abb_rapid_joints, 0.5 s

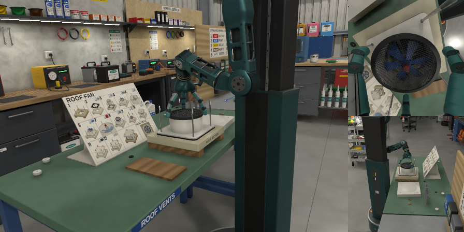R joints 74 -14 130 -28 -86 -138, 101 -253 949, 1 0 -100, 52 85 1, 148, tips 0 -92 148, 80 46 148, -80 46 147. Torso joints 806. Base. Camera 776 654 1233, -54 -80 -26, -82 57 -6
MoveAbsJ [73.8,-14.3,129.5,-27.9,-86.3,-137.9], vmax, fine, tool0;
g_MoveTo 147.8;
Set_thumb [0.0,-92.2,148.1];
Set_index [79.8,46.1,148.1];
Set_middle [-80.3,46.4,147.4];
Set_torso [805.6];
Set_base [0.0,0.0,0.0];

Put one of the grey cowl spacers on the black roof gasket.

MoveAbsJ [72.8,-7.4,141.6,-29.1,-103.1,-146.6], vmax, fine, tool0;
Set_thumb [0.0,-81.4,152.3];
Set_index [70.1,41.0,152.2];
Set_middle [-71.8,41.3,152.0];
